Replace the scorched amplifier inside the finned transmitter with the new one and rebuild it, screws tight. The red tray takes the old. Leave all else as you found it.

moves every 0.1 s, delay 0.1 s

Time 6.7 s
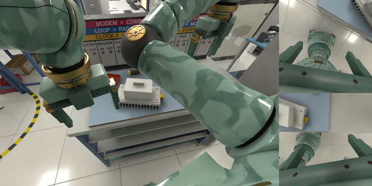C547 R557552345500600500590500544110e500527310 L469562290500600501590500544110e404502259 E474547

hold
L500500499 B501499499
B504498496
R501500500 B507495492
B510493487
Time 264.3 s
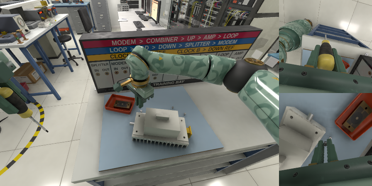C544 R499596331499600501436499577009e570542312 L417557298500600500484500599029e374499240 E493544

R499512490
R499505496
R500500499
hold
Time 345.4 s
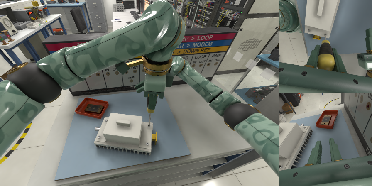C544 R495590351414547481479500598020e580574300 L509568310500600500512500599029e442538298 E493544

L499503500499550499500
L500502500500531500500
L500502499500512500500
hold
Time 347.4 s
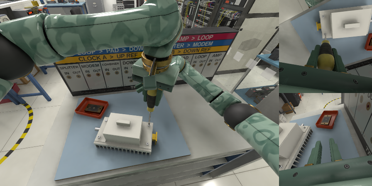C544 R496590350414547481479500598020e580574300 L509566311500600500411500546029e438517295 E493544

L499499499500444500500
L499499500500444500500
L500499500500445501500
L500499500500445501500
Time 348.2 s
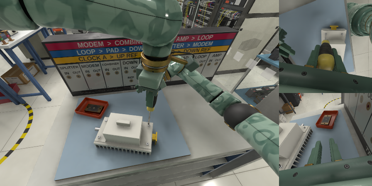C544 R495590350414547481479500598020e580574300 L508566311500600500473500404029e441498287 E493544

L500499500500445500500e501498499
L499499500500445500500e500500500
L499499500500445501500e500500500
L500499499500444501500e500500500
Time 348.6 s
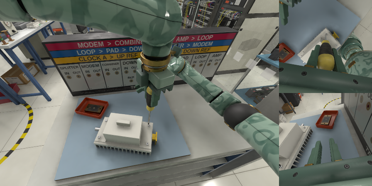C544 R495590351414547481479500598020e580574300 L508566311500600500544500410029e442495285 E493544

L500499499500444500500e500500500
L500500500500445500500e499502501
L499499500500445500500e499500500
L500499500500444500500e499500500
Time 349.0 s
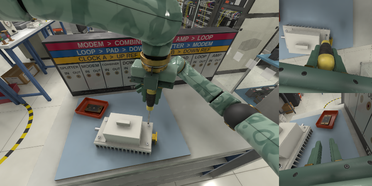C544 R495590351414547481479500598020e580574300 L508566311500600500599500483029e442495285 E493544

L500499499500444500500e500500500
L500499499500448500500e503495497
L499499500500468500500
L500499500500488500500
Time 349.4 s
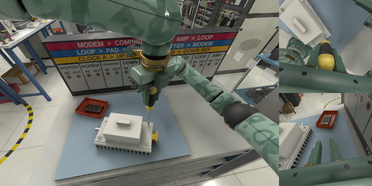C544 R495590351414547481479500598020e580574300 L508566311500600500585500553029e443494285 E493544

hold
hold
L501501497501500500500
L502502495
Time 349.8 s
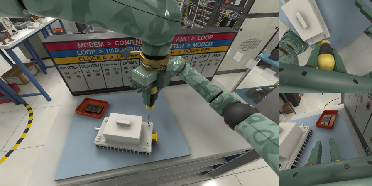C544 R495590351414547481479500598020e580574300 L508566312500600500573500569029e443493284 E493544

L502502497
L501503499
L500504500500502501500
L500504499500505501500
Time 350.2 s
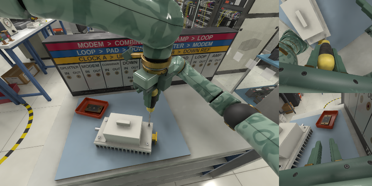C544 R495590351414547481479500598020e580574300 L509568311500600500573499569029e444493284 E493544

L500502500500509500500
L499502500500517500500
L499502500500532500500
L499502499500547500500
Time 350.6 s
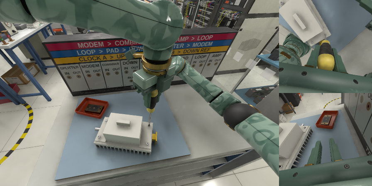C544 R495590351414547481479500598020e580574300 L509568311500600500582500557029e443496286 E493544

L499502499500554500500
L499502500500556500500
L500502500500556501500
L500502500500557501500
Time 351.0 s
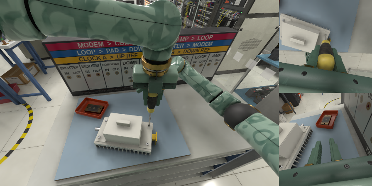C544 R495590351414547481479500598020e580574300 L509568311500600501599500486029e439504291 E493544

L499502500500556500500
L499502500500556500500
L499502500500556500500e499528508
L499502500500556501500
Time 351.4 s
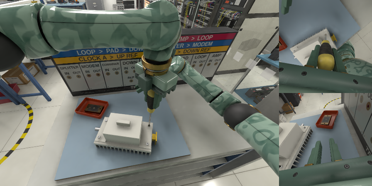C544 R495590351414547481479500598020e580574300 L509568311500600501557500418029e438515295 E493544

L499502500500556500500
L499502500500556500500e503528505
L499502500500556500500
L499502500500555500500
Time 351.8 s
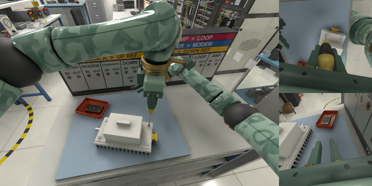C544 R495590351414547481479500598020e580574300 L509568311500600500477500403029e439526297 E493544

L500502499500556500500e506525502
L500502499501557500500e505519501
L499502499500556500500e501509500
L499502499500556500500e500504500
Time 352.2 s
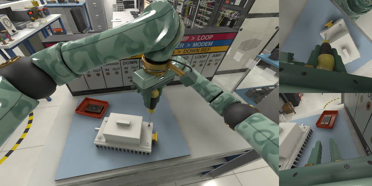C544 R495590351414547481479500598020e580574300 L509568311500600501413500451029e440534298 E493544

L499502500500556501500e500502500
L500502500500556501500e501500500
L499502500500556501500e500500500
L499502499500556501500e501501500
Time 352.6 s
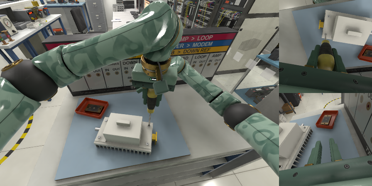C544 R495590351414547481479500598020e580574300 L509569311501600500405501530029e440536298 E493544

L499502499500556501500e501501500
L499502500500557501500e501500500
L499502500500556501500e501500500
L499502500501556501500e500500500
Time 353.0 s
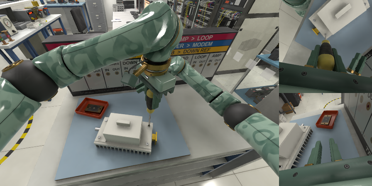C544 R495590351414547481479500598020e580574300 L509569311501600500458500591029e440536298 E493544

L499502500501556501500
L499502500501556501500
L499502500501556501500
L499502500501552501500
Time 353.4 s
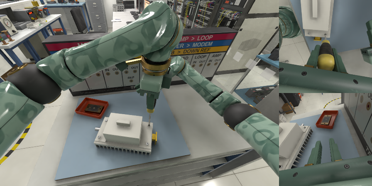C544 R495590351414547481479500598020e580574300 L509569311501600500539500592029e442539298 E493544

L499502500500533500500
L499502500500512500500
hold
L500502500
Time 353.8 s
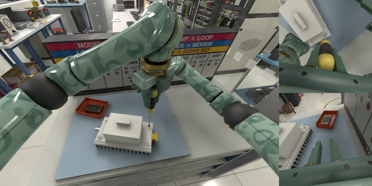C544 R495590351414547481479500598020e580574300 L508569311500600500578499562029e443543298 E493544

L500501500
L500497500500496501500
L500493500500488501500
L500493499501470500500
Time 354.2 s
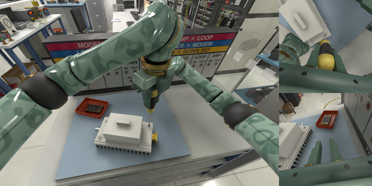C544 R495590351414547481479500598020e580574300 L508569311500600500578500563029e443542298 E493544

L500497499501453500500e494484501
L499499499500446500500
L499499500500445500500
L500498500500445500500
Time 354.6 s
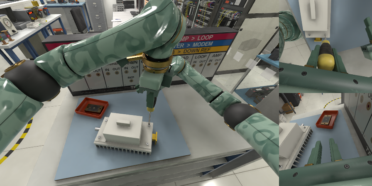C544 R495590350414547481479500598020e580574300 L508567310499600500526500597029e441535298 E493544

L500499499501444500500
L499499500501444500500
L499499500500444499500
L500499500500444499500
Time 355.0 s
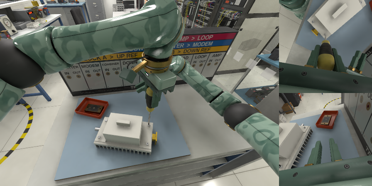C544 R496590351414547481479500598020e580574300 L508566311499600501446499584029e439524297 E493544

L500499500500445500500
L499499500500445501500
L499499499500445500500
L500499499501445500500
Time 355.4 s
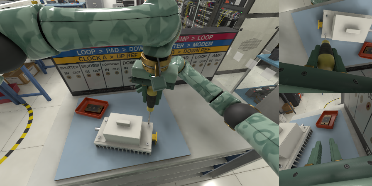C544 R495590351414547481479500598020e580574300 L508566311500600500401500516029e438513294 E493544

L500499500500444500500
L500499500500444500500
L499499500500444500500
L499499499500445500500
